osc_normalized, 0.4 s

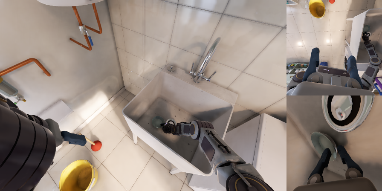R 410 -373 583, 59 2 -81, -81 -5 -59, 17. L 359 80 1218, 0 0 -100, 0 -100 0, 72. Base. Camera 220 -41 1488, 49 -33 -81, -57 -82 0

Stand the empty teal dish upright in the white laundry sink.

[-0.092, -0.009, 0.438, 0.003, 0.011, -0.001, 0.00, 0.000, 0.000, 0.000, 0.000, 0.000, 0.000, -1.00, 0.000, 0.000, 0.000]
